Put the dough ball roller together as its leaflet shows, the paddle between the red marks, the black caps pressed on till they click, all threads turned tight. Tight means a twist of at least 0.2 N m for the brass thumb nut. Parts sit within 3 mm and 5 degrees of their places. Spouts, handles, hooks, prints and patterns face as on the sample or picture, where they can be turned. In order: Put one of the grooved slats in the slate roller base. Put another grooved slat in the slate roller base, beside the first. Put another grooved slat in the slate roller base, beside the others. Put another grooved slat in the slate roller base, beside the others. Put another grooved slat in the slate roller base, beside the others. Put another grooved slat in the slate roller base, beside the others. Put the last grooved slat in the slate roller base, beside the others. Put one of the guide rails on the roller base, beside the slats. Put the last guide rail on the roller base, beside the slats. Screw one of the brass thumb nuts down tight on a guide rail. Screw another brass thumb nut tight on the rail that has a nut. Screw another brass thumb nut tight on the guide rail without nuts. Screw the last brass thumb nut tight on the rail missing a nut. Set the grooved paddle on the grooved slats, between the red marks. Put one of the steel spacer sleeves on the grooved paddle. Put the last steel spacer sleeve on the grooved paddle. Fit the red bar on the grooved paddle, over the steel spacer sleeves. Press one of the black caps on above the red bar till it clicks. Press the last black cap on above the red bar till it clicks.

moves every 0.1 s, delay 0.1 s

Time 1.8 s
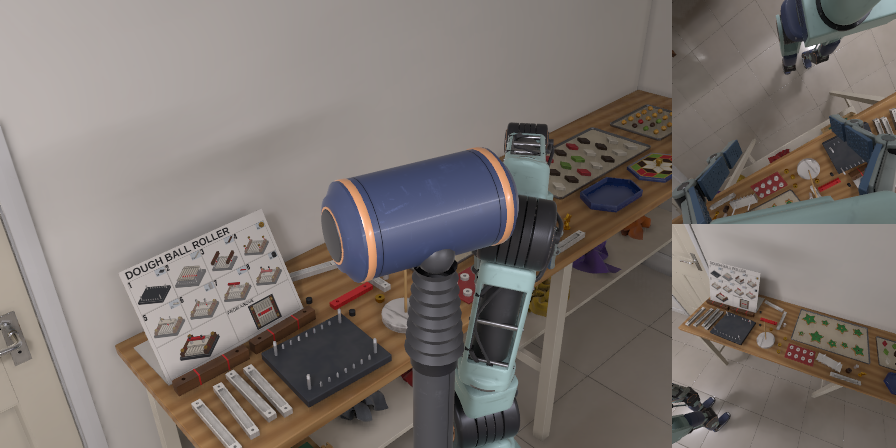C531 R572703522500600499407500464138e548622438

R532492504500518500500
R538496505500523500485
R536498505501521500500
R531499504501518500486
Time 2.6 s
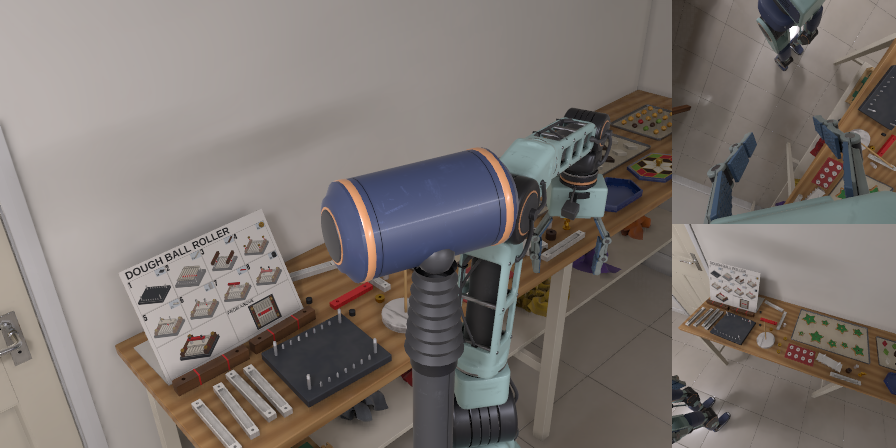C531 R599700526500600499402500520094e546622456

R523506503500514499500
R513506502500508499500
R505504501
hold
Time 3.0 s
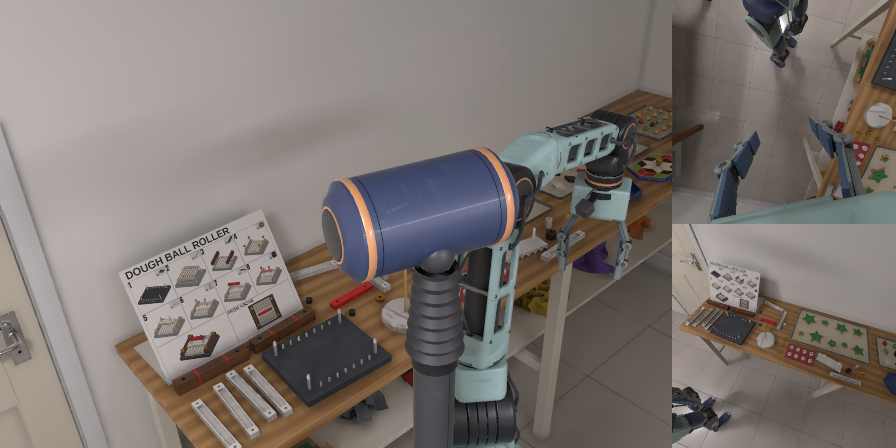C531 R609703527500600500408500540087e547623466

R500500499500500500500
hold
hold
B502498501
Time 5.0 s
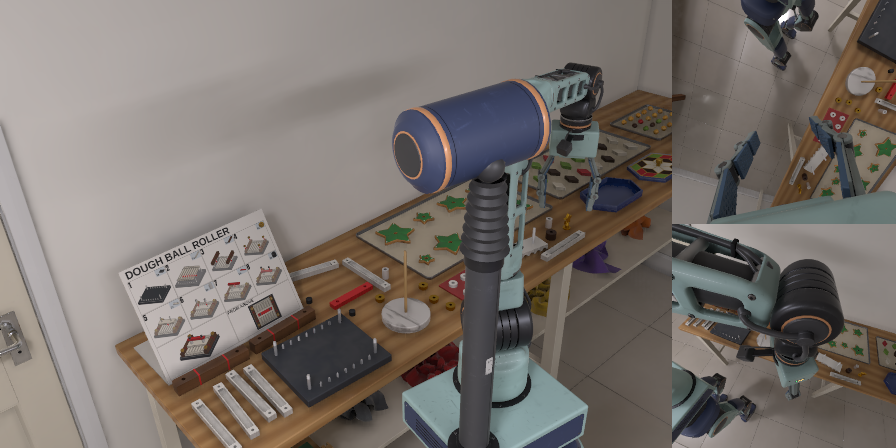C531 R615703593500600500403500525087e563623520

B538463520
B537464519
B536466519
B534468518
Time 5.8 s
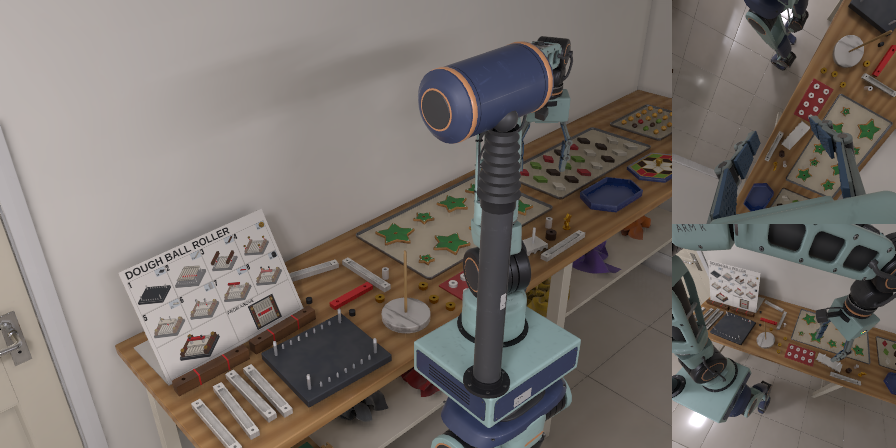C531 R613703639500600500401500514087e569623561

B519481510
B515485508
B511489506
B508493504
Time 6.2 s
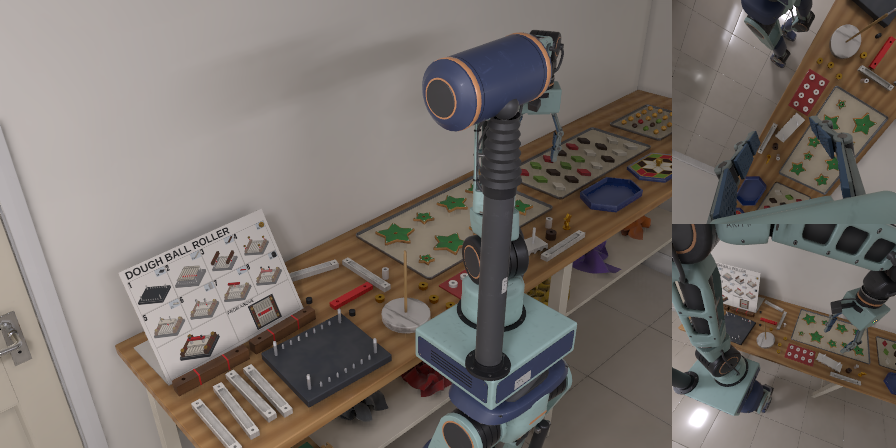C531 R612703651500600500401500512087e570623573

B504496502
hold
hold
hold
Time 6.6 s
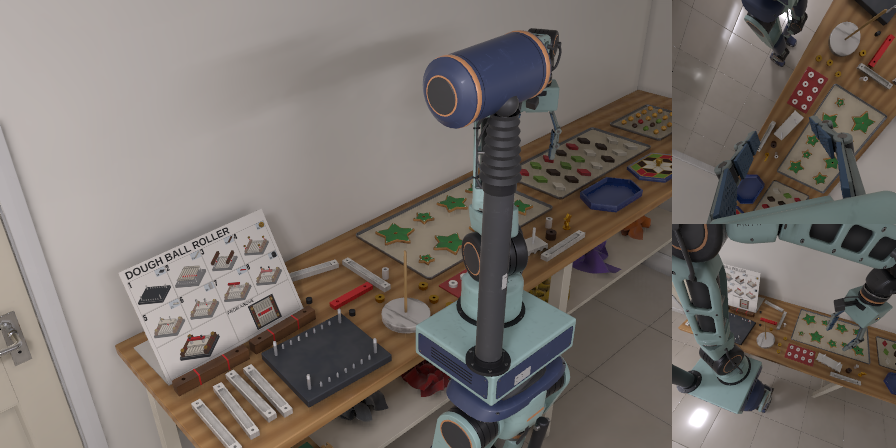C531 R611703653500600500401500511087e570623576

hold
hold
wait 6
R507509506500503500496
R514520513500508500488
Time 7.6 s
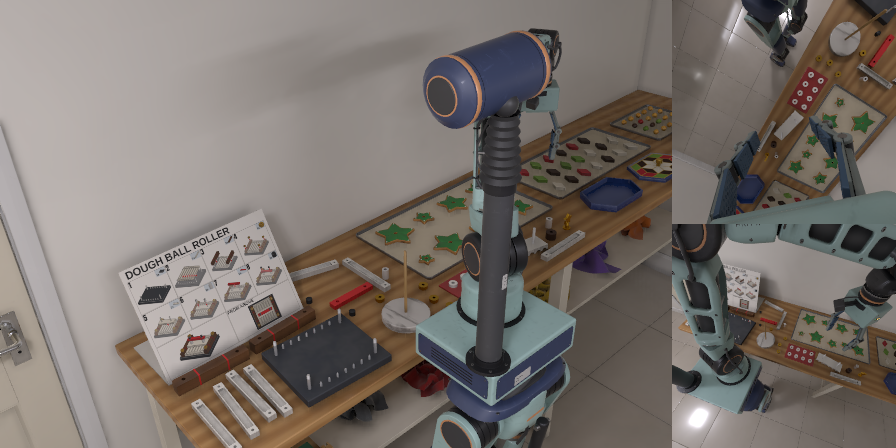C531 R611703653500600500401500511087e570623576

R522534521500512500500
R528543525500515500488
R531548528500516500500
R533551530501517500489
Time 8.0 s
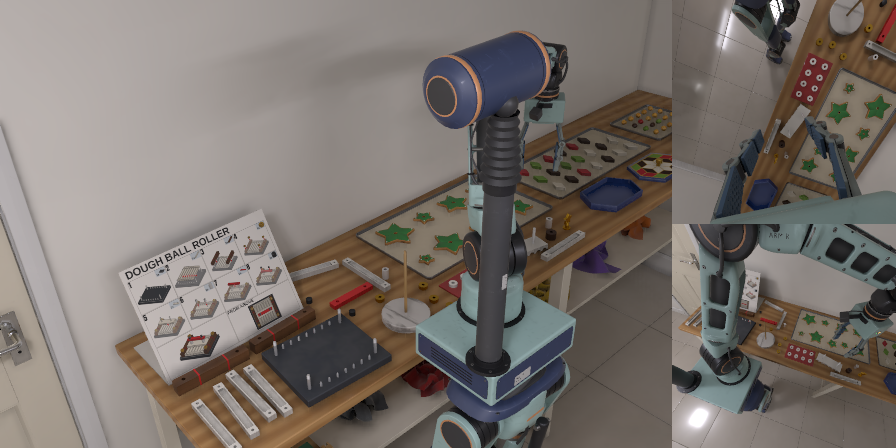C531 R620716661500600499404500527070e569628592

R534552530501517499500
R533552529501517499488
R532553530501518499500
R532553529501517499490
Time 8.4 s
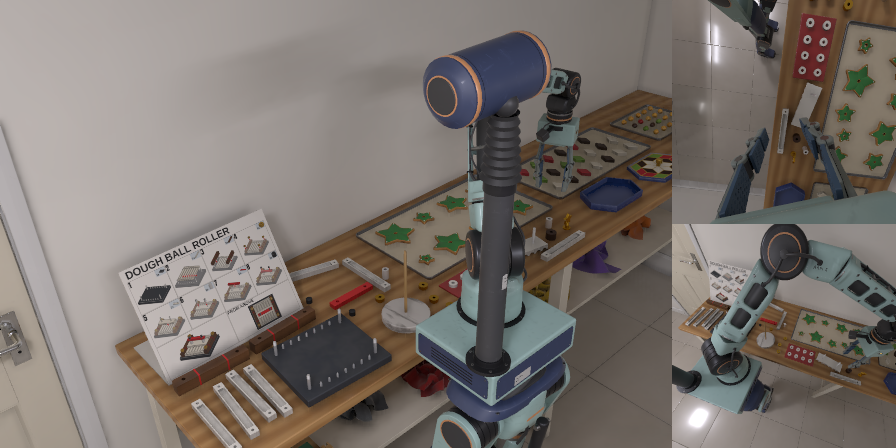C531 R634738673500600499414500551053e575642615

R530554527501516500500
R527556525502515500494
R523557522502512499500
R518555518501510499500e517543521
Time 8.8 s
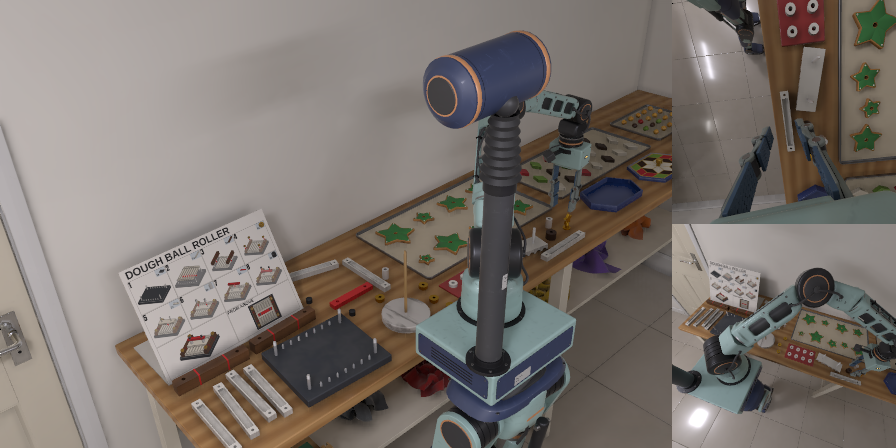C531 R647762685499600499429500570038e586662630

R511548512501507499500e512535516
R507540507501504499500e508526510
R503527505e505516506
R501517502e502509503
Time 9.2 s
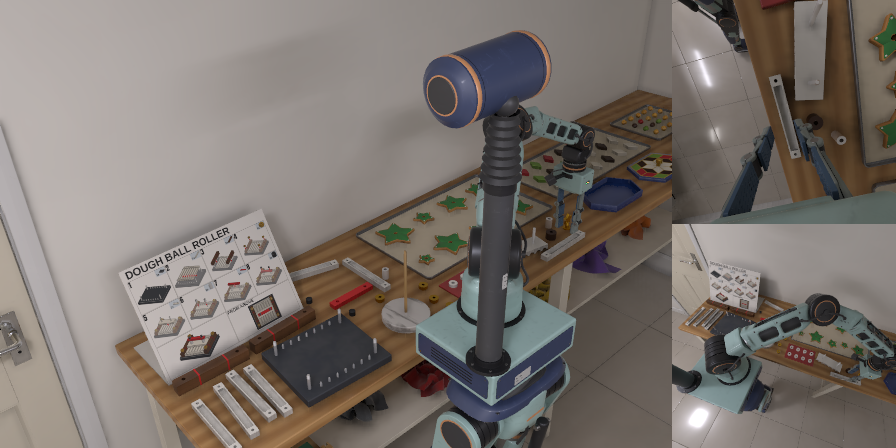C531 R652783690500600499437501577038e592678638

R500508501501500500500e500504501
hold
R500500500
hold
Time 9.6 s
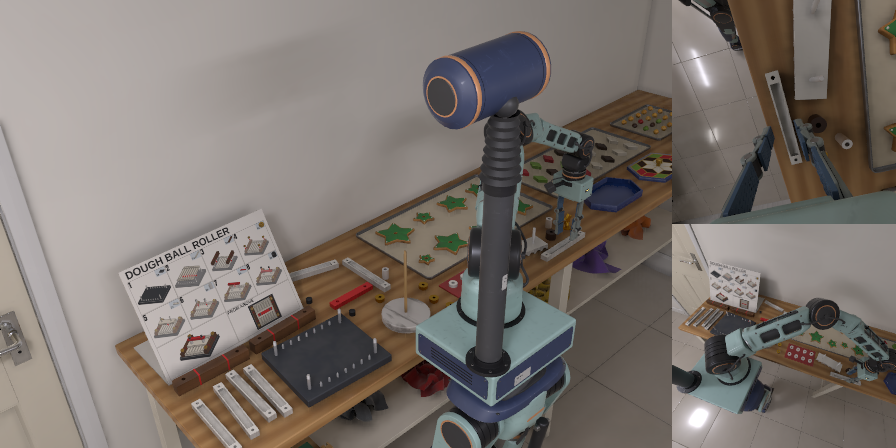C531 R653788690500600500437500578038e593681638

hold
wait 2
R499507501
R498514501
R498517501
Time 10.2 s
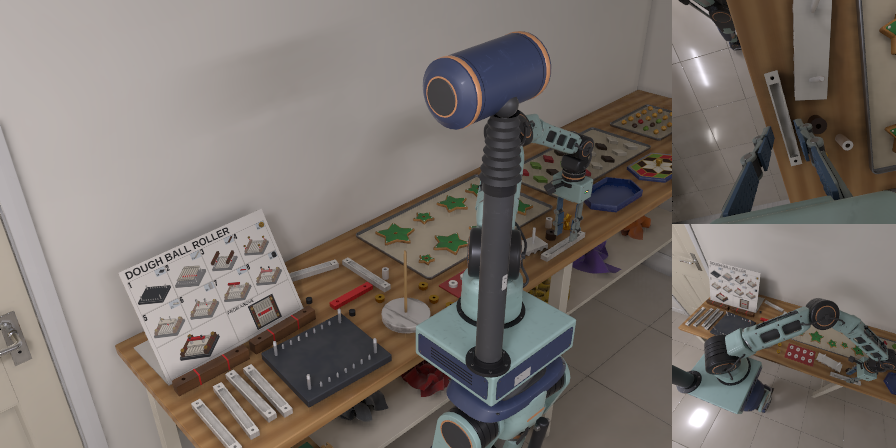C531 R653790690500600500437500578038e593681639

R498515501
R499512500
R500509500
hold
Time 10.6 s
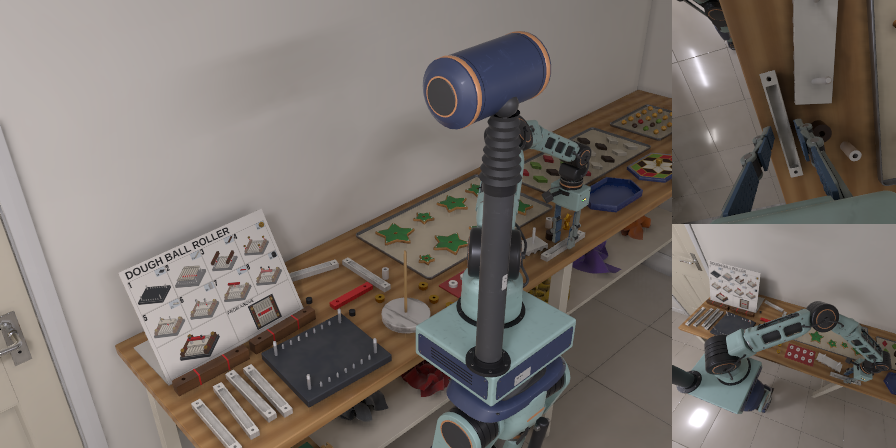C531 R652796691500600500437500578038e593684640

R500501500
hold
hold
hold
hold
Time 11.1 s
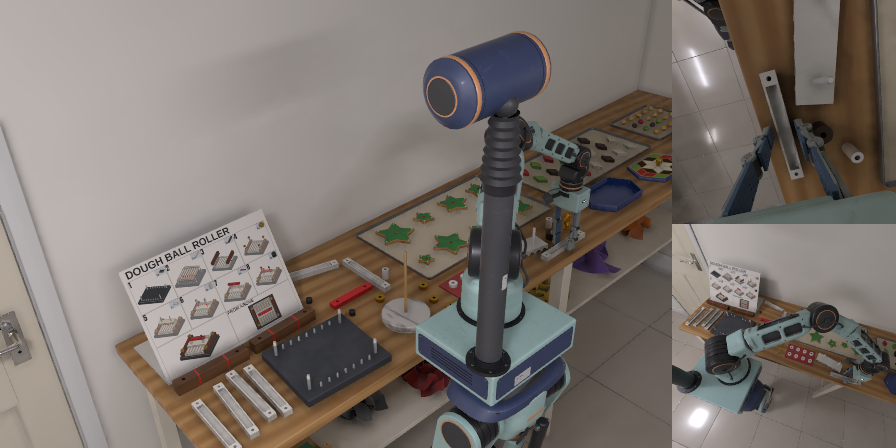C531 R652796691500600500437500578038e593685640

hold
R500500500500500500471
hold
hold
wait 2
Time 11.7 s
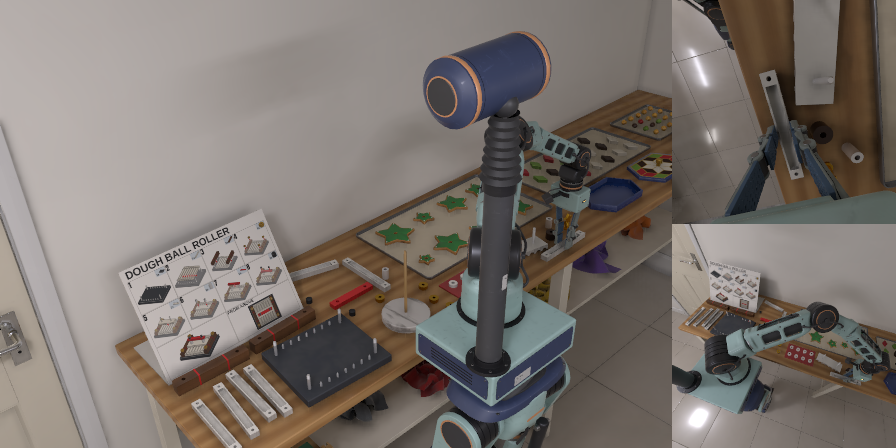C531 R652796691500600500437500578023e593685640

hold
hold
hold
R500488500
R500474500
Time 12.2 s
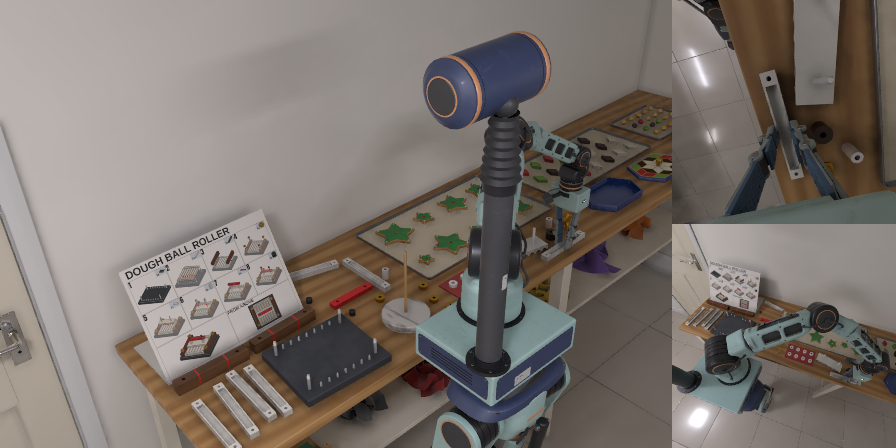C531 R652796691500600500437500578023e593685640

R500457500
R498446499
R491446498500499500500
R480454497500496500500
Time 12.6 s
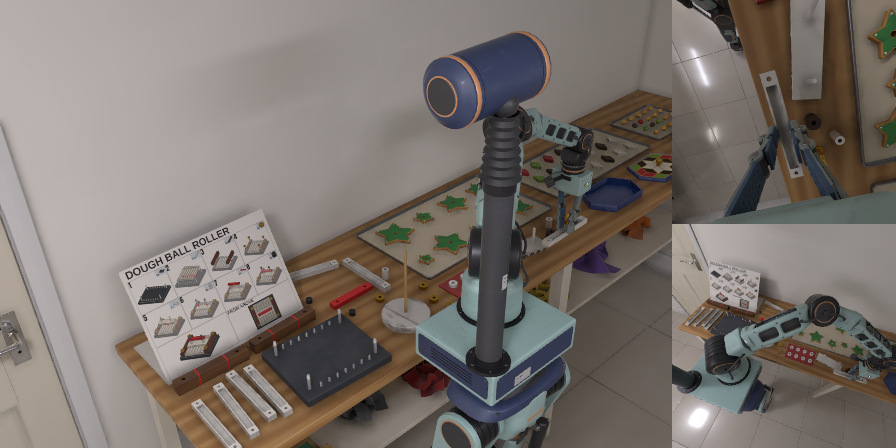C531 R652780691500600500437500577009e591675637

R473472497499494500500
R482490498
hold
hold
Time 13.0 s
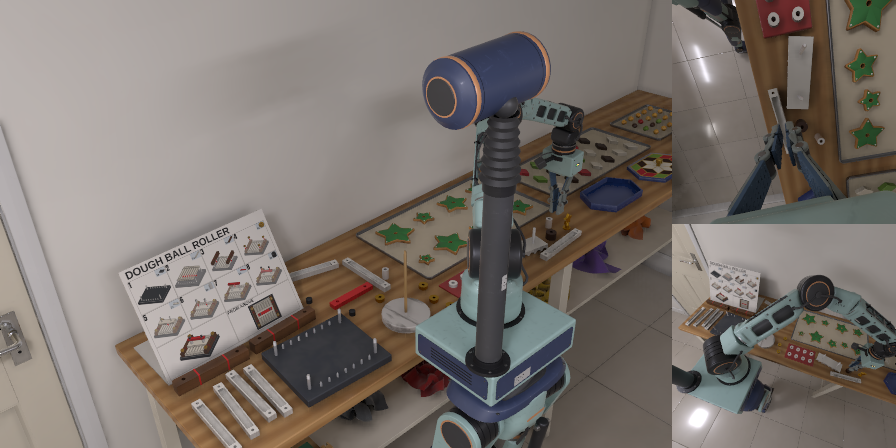C531 R643766689501600500432500574008e584665633

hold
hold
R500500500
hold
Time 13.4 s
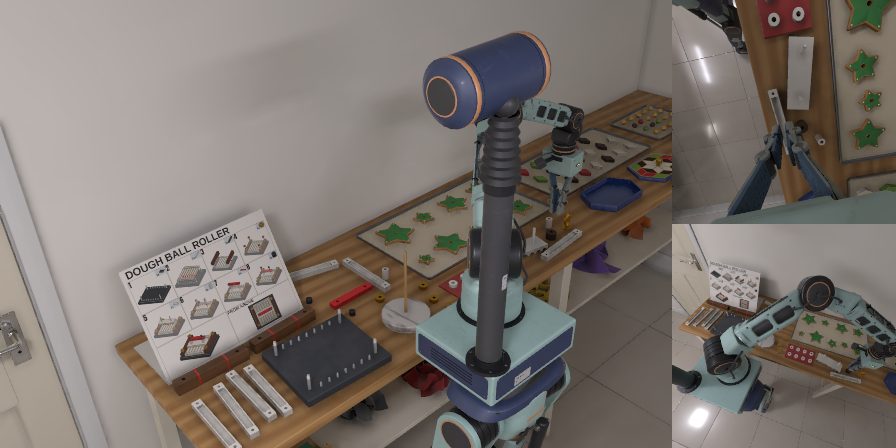C531 R643767689500600500432500574008e584665633

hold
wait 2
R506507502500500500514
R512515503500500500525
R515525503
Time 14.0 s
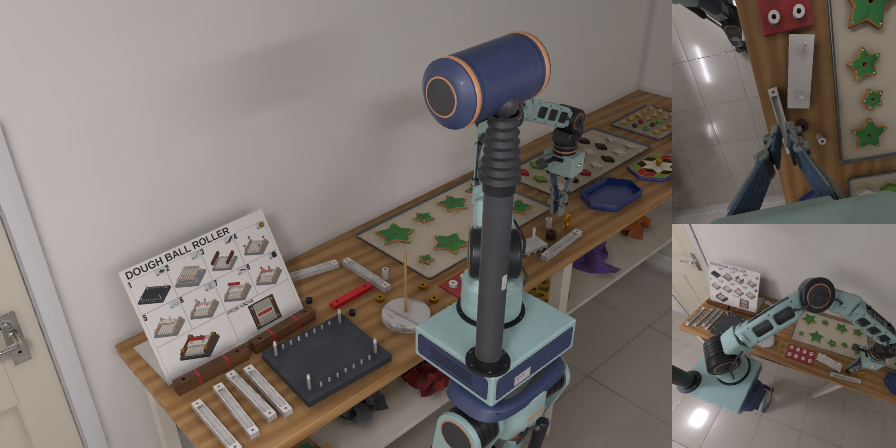C531 R645769690500600500432500574015e585666633

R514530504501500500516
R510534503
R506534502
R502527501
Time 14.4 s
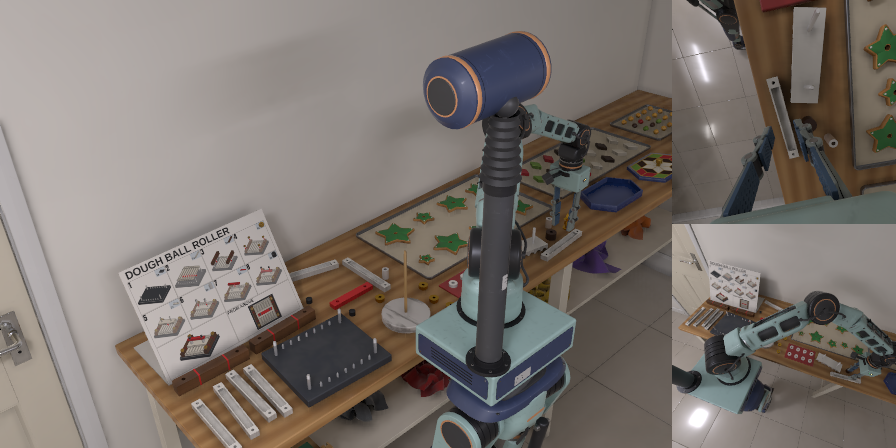C531 R650782691500600500432500574037e591675637

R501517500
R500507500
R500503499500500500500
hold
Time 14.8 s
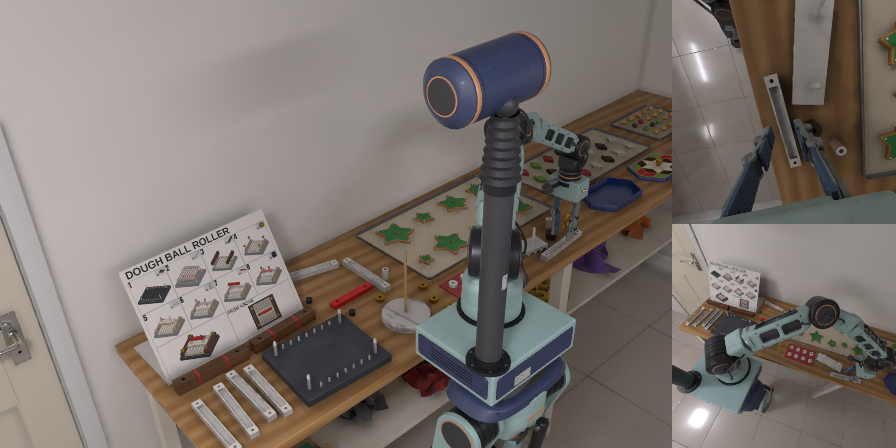C531 R651788691500600500432500574037e592679638

hold
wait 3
R501509502
R502518503
R502519502
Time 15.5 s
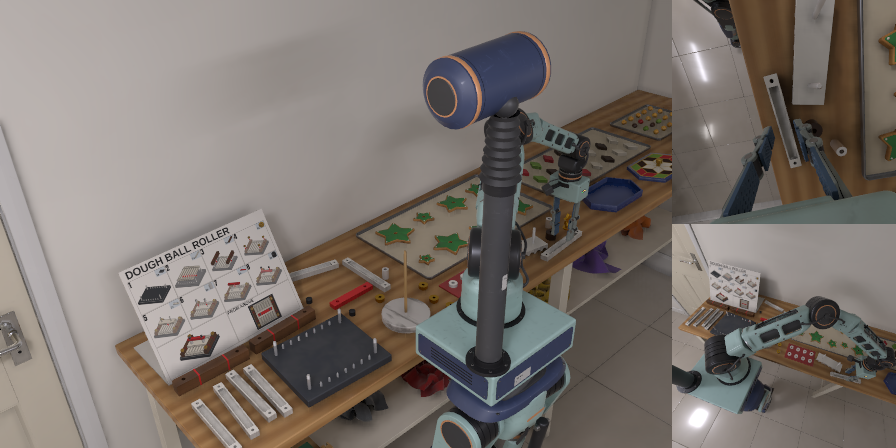C531 R651790691500600500432500574037e593680638

R501514500
R500507500
hold
hold
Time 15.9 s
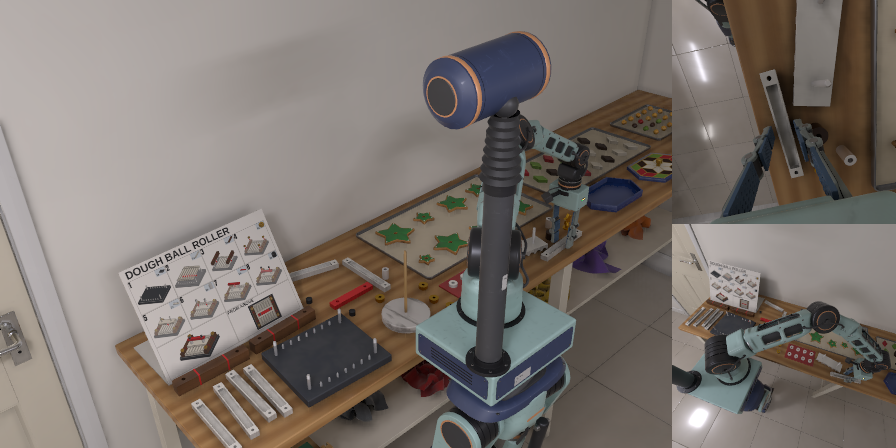C531 R651796692500600500432500574037e594684639

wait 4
R500501500500500500473
hold
R500500500
hold
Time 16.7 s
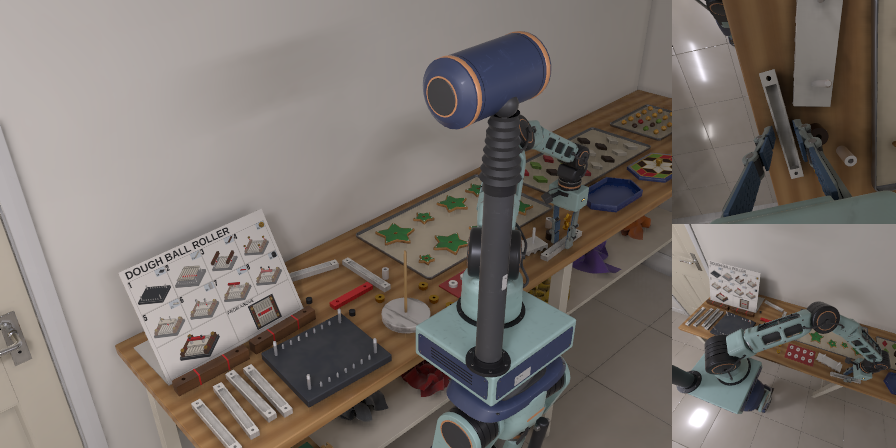C531 R651796692500600500432500574030e594684639

hold
hold
hold
hold
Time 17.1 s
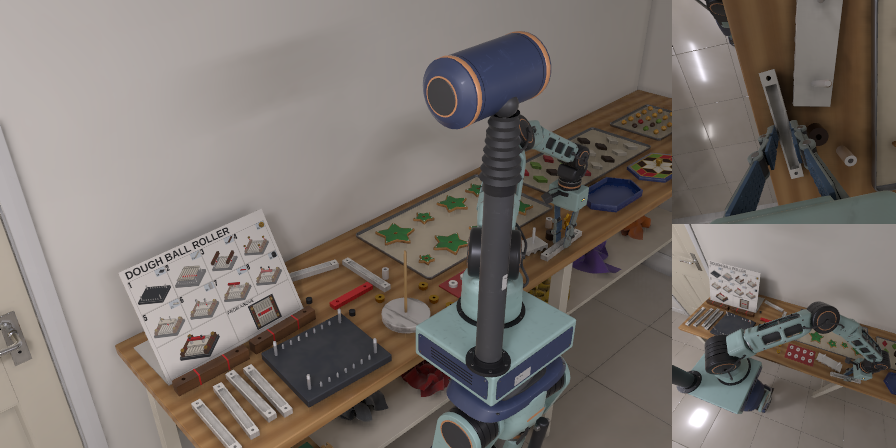C531 R651796692500600500432500574023e594684639

R500488500
R500474500
R500456500
R498446499e490474492
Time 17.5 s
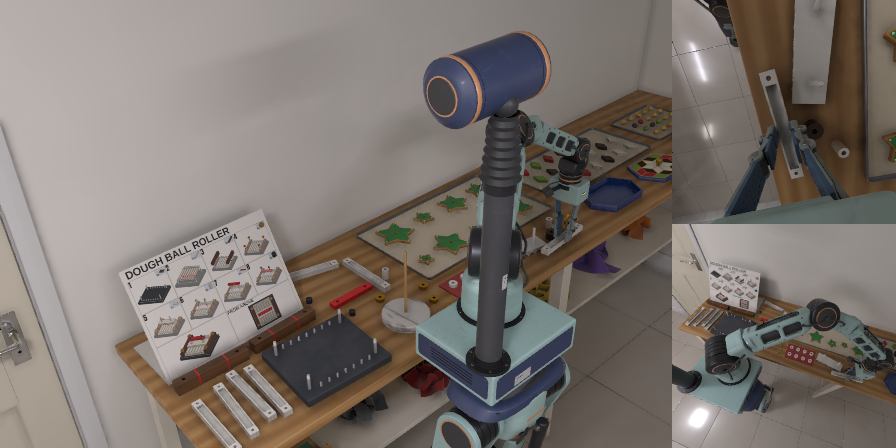C531 R651789692500600501432500574023e594681638

R490446498499498500500
R478454496499496500500
R462470494499492500500
R448486491499489500500
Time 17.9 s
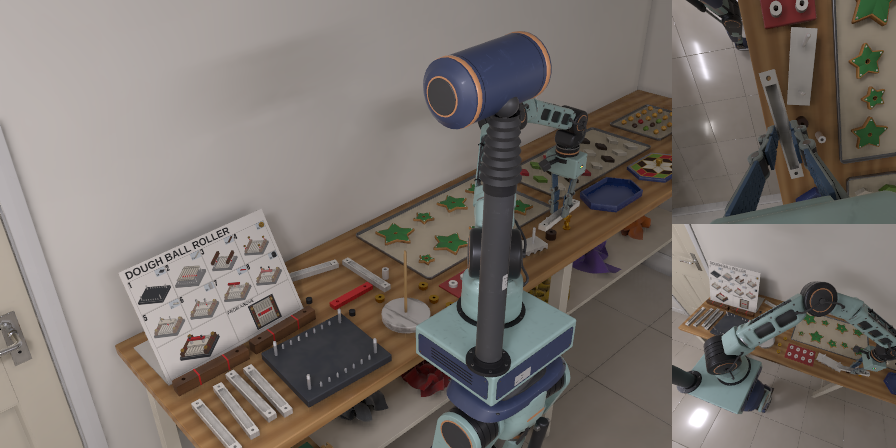C531 R645767691500600500429500571023e587668634

R438496491499488500500
R435499490500487500500
R434500490500487500500
R435500490499487501500
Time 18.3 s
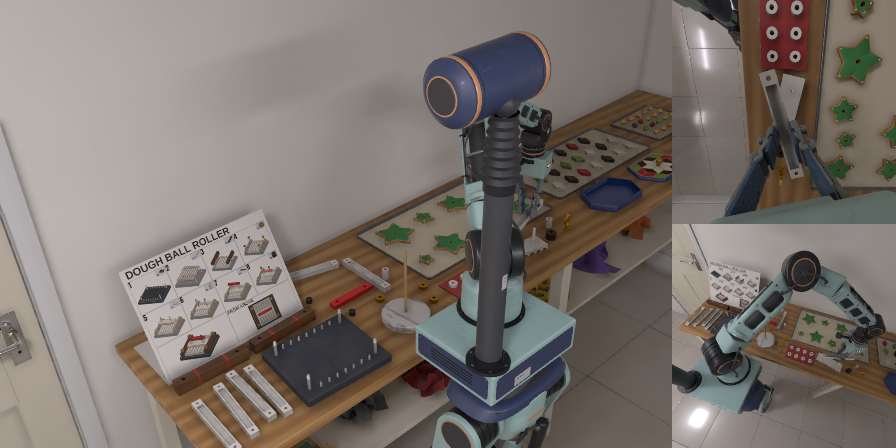C531 R618766686501600501417500556023e571655627

R435500490499487501500e468485482
R435500490499487500500
R434499489499487500500
R435500489499487501500
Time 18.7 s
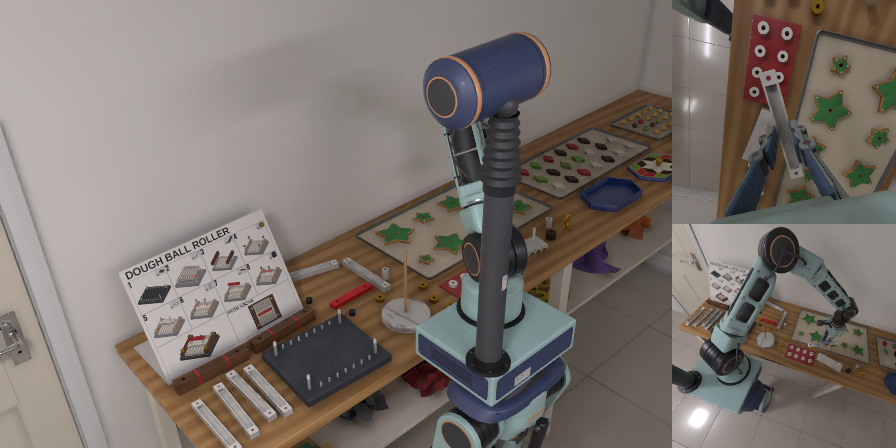C531 R590766682501600500408501539023e557647618

R436500490500487501500
R435500490500487501500
R435500489500487500500
R434500488499486500500
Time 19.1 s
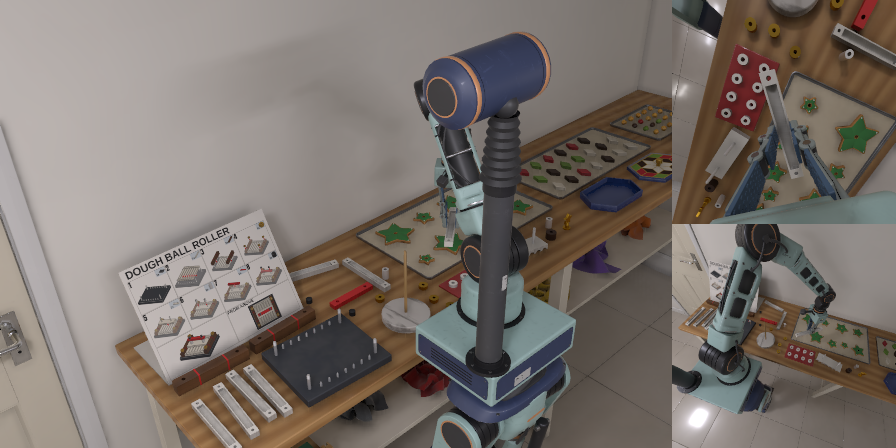C531 R562766677500600500402500520023e546643610

R436499487499486501500
R436499484500487501500e478497483
R438500478500486501500
R440500472500486500500
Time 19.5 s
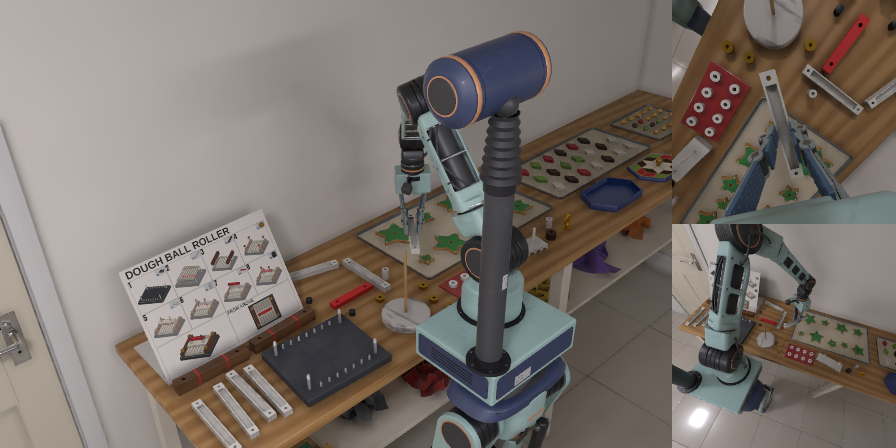C531 R534765670500600500400500499023e537641602

R445500466500486500500
R448500460500485501500
R454500453500486501500
R461499448499487500500
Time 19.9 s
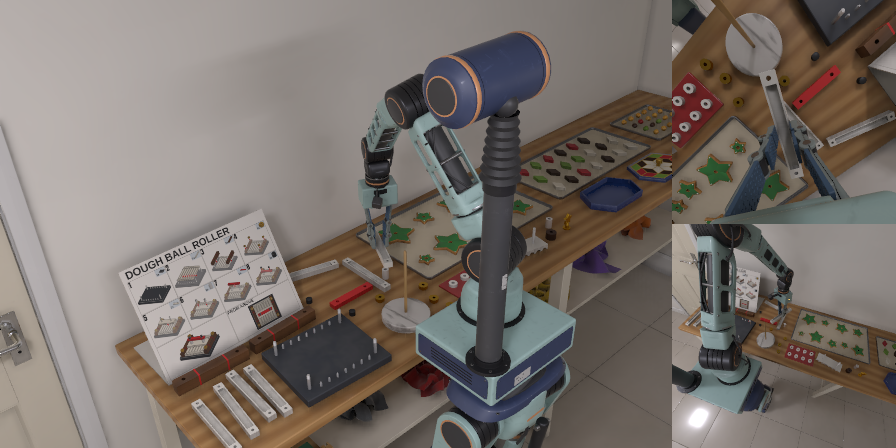C531 R511766654500600501403501477023e531638592

R469499443499488500500
R475500440499488501500
R482500437499489501500
R487500435499489500500
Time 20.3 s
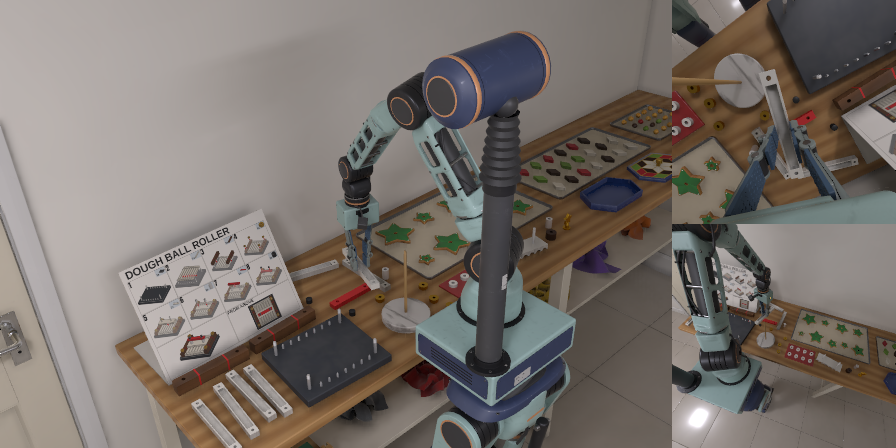C531 R499766629500600501408500460023e532633579

R489500434499490500500
R489500435499490500500
R490502437499491500500
R490506440499491500500
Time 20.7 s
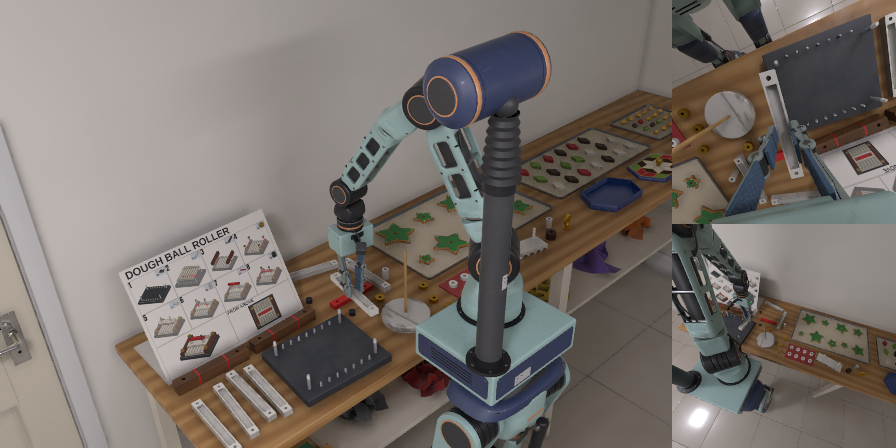C531 R494766602500600501416500446023e538628567

R492519452499493500500e488504485
R494532467499495500500e473511491
R497538483499497500500e467515501
R499535495e470516508
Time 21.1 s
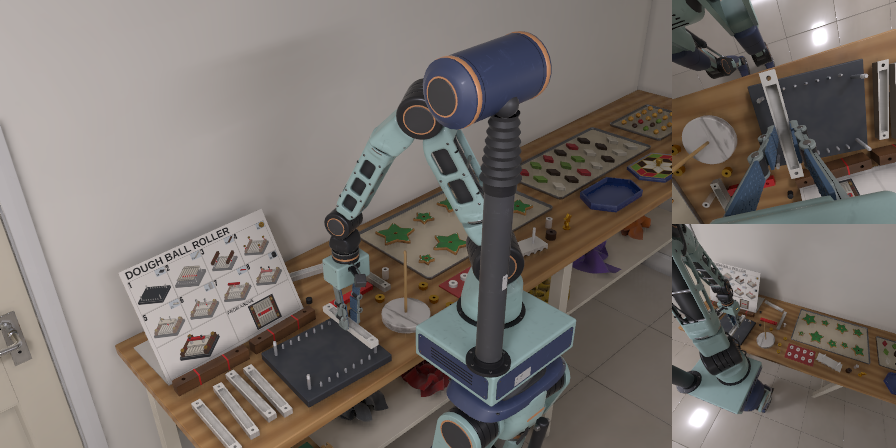C531 R491776583500600501421501439023e533629560

R501526500e477513510
R500517501e486509508
R500507500e494504504
Re498501501
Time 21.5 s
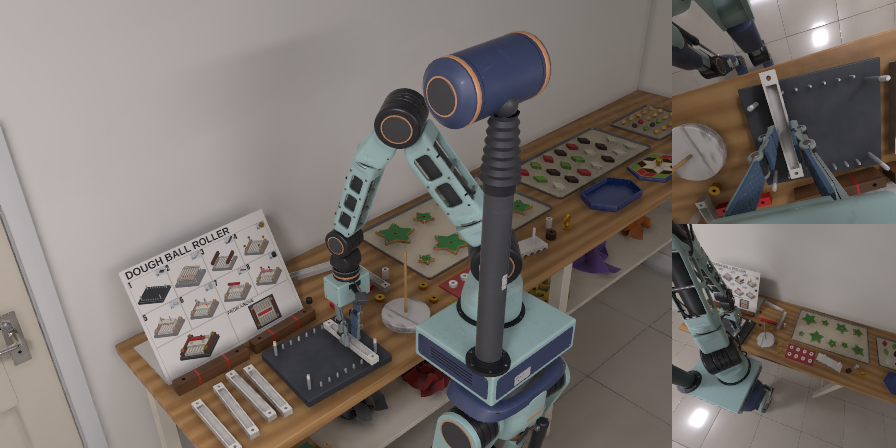C531 R492786583500600500421500438023e523635563

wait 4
R500500500
hold
hold
R499498506500501500500
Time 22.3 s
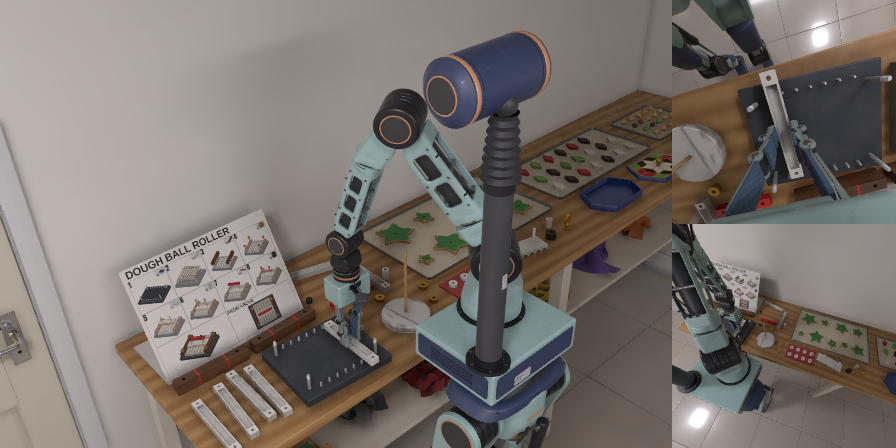C531 R492786583500600500421500438023e522635564

R499497511500502500500
R498496513500502500500
R498496513501502500500
R498497512501502500500
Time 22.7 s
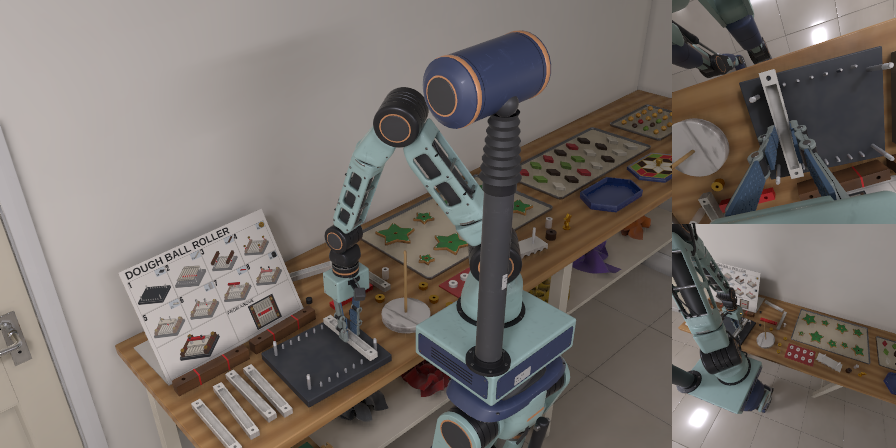C531 R491785587500600500420500440023e522635565

R499497509500502500500
R500498505
hold
R499500500
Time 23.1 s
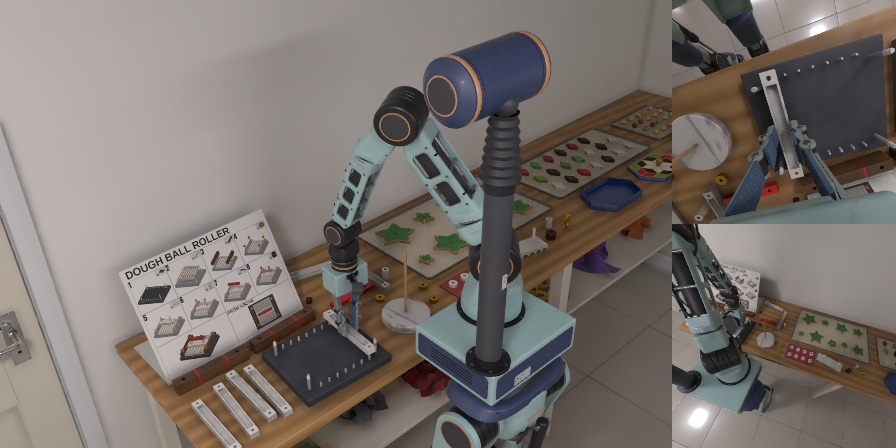C531 R491784590500600500418500442023e523635566

hold
hold
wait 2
R500502500
R500504500
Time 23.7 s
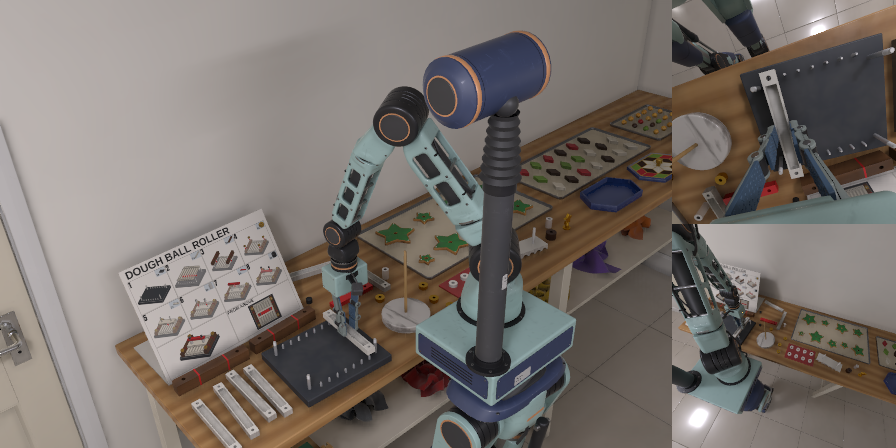C531 R490784590500600500419500442023e523635566

R500506499
R500507499
R500508500
R500508501
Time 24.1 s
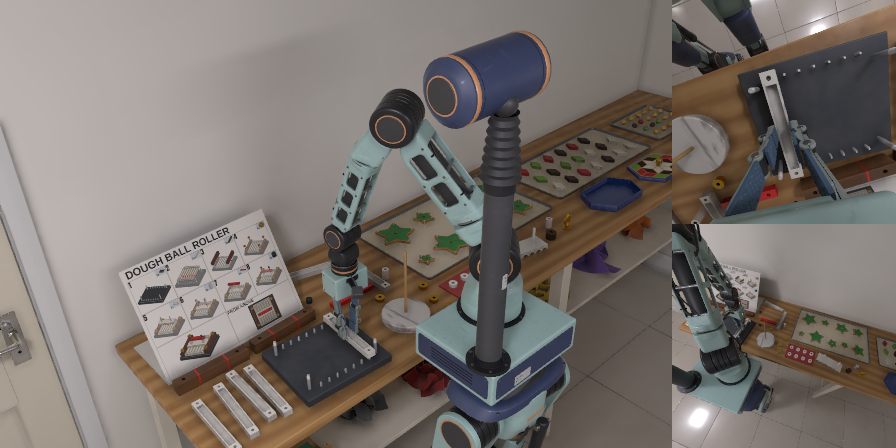C531 R490787590500600500419500442023e521637567

R500507500
R500506500
R500504500
hold
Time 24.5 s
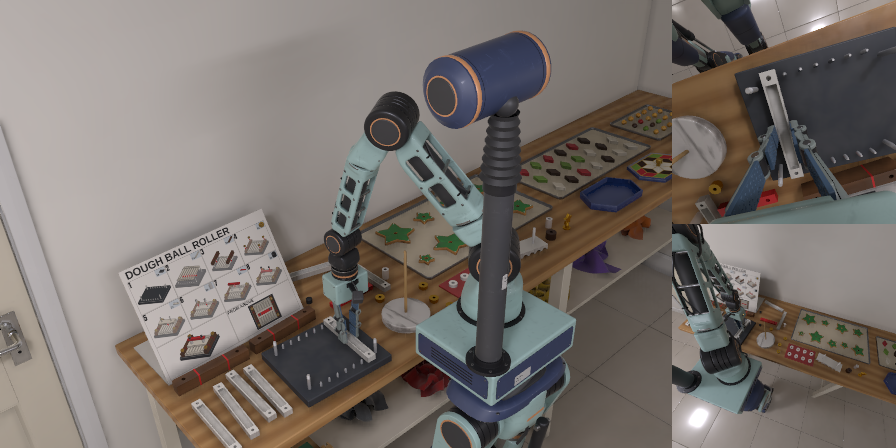C531 R490790590500600500419500442023e518638569

hold
R500501500500500500510
hold
hold
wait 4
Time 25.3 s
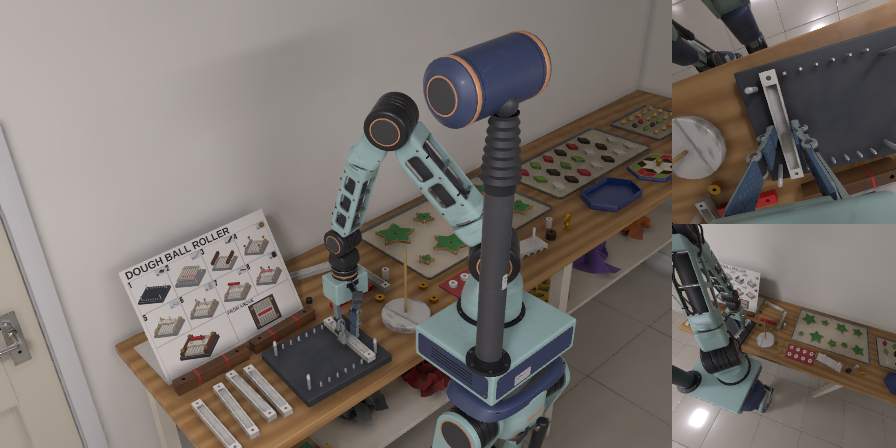C531 R490790590500600500419500442032e518639569

hold
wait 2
R500489501
R501477505
R504468517
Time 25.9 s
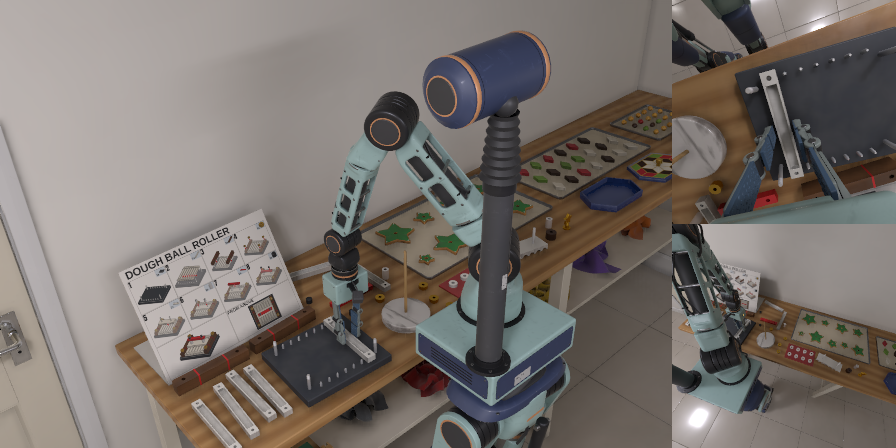C531 R490788590500600500419500442033e519638568

R506465531
R507472539500499499500
R507483539
R506492534
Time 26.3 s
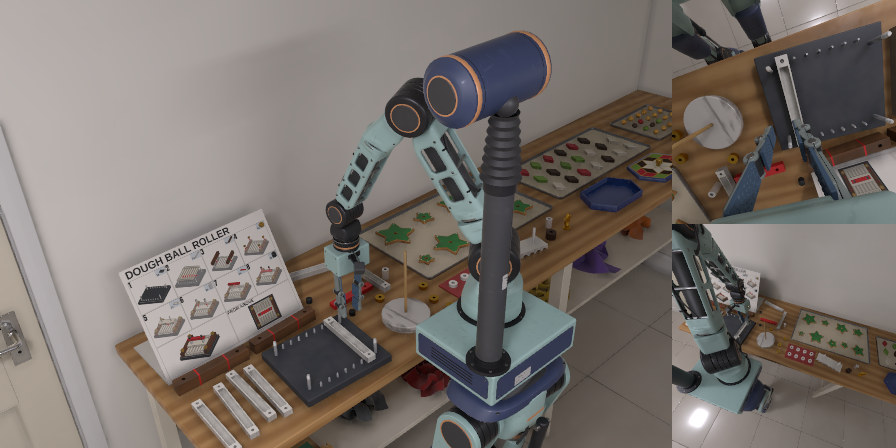C531 R492775601500600500419500442033e530632569

R506495533500499500500
R507496541
R509496552501498500503
R510499559
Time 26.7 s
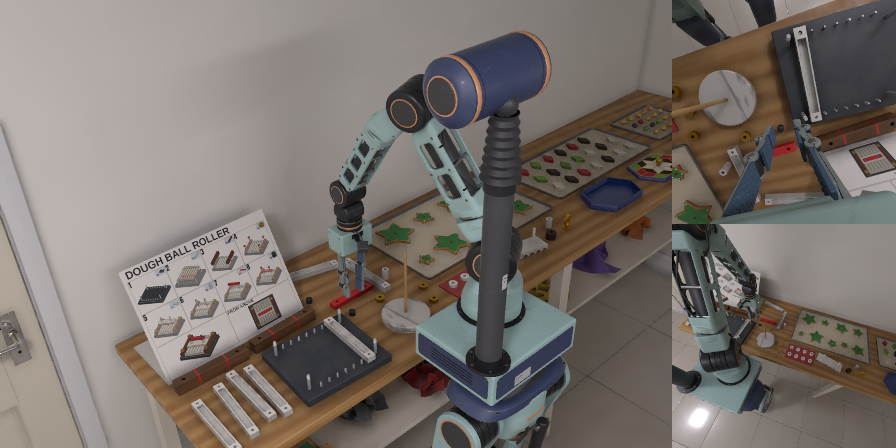C531 R495772617500600499420500441033e530633576

R511502558
R509504550500499500500
R508504541
R506505535501499500500
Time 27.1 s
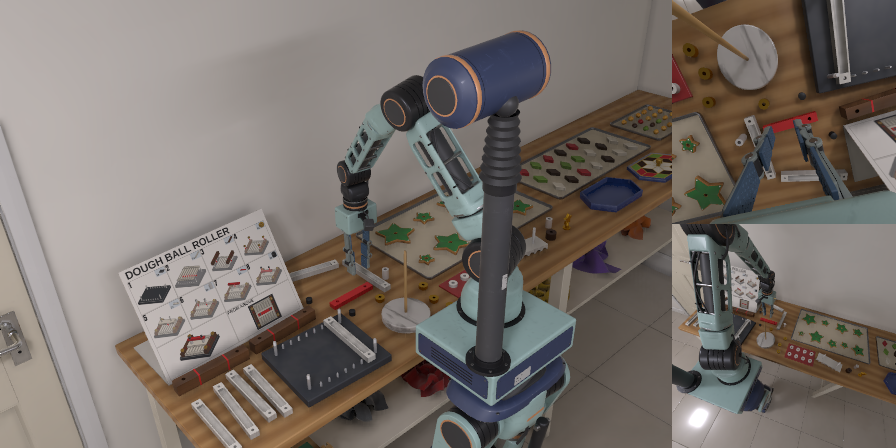C531 R499772641500600499421500439036e528638589

R505507532
R506514538501499500500
R507521542501499500500
R506527534501499500500
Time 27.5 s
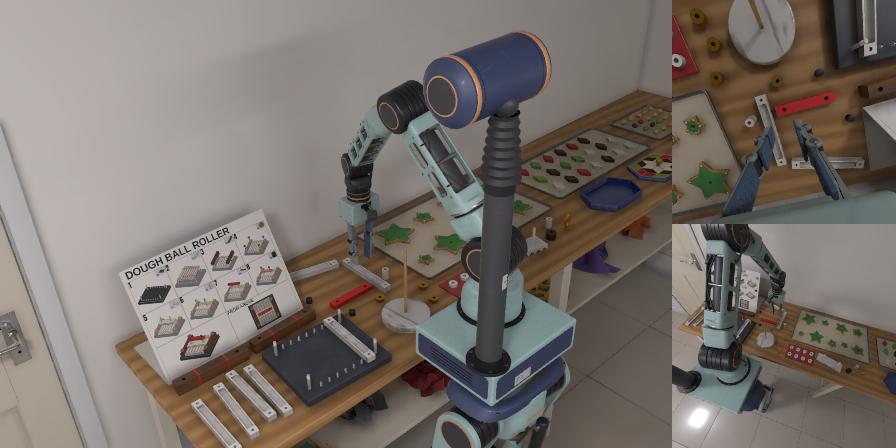C531 R501776657500600499422500438036e527645599

R504529523
R502524511
R501516505
R500507501
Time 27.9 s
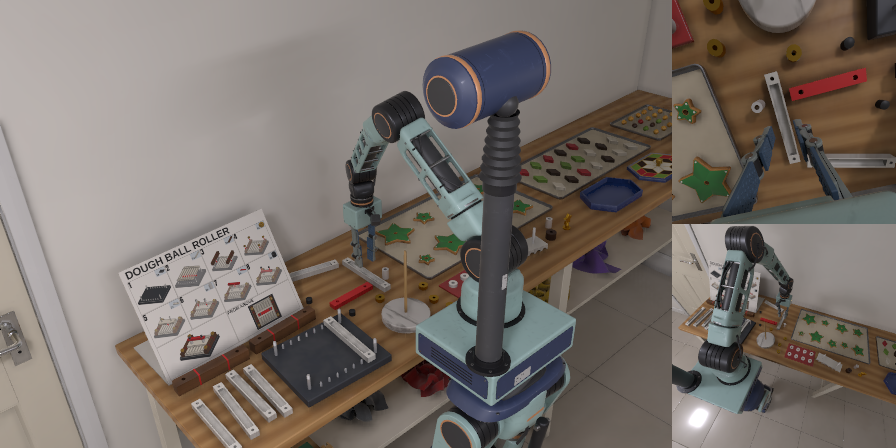C531 R503787667501600499422500437036e524654610

hold
hold
hold
R500501500
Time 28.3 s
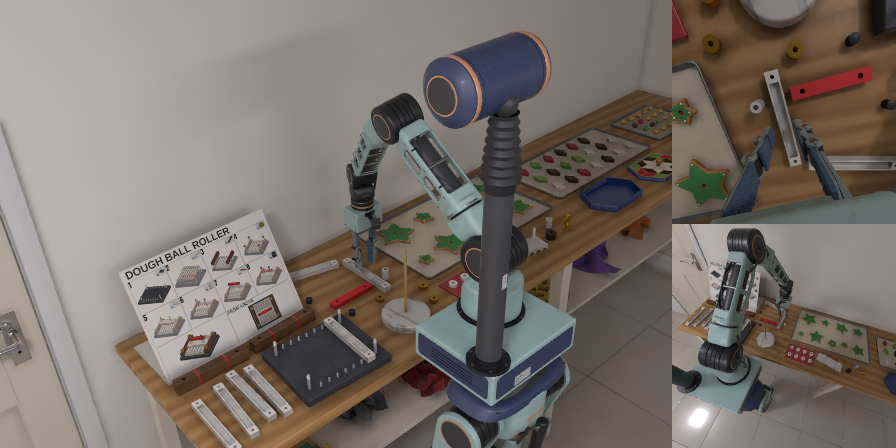C531 R503789668500600500422500437036e524655611

hold
hold
hold
R500508498
R500515497500501500500
